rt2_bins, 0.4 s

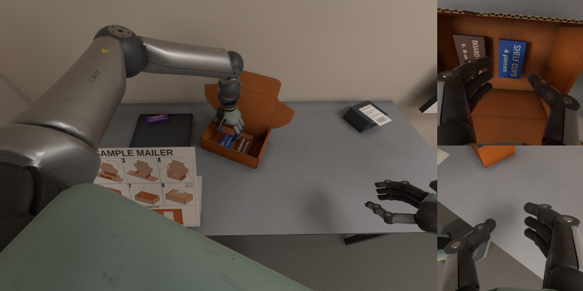R 468 -302 179, 35 66 -67, 89 -46 0, 44, tips 0 -31 145, 23 30 147, 0 30 146, -23 30 146. L 602 202 74, 1 -1 -100, 2 100 -1, 56, tips 0 38 144, 23 -35 146, 0 -36 146, -23 -36 146. Base. Head 24 54. Camera 122 28 691, 53 24 -81, 41 -91 0

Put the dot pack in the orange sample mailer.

0 128 128 128 128 128 128 165 128 128 128 128 128 128 128 128 128 128 128 128 100 163 155 129 128 79 114 128 134 128 128 122 128 128 122 128 128 122 128 128 128 128 128 128
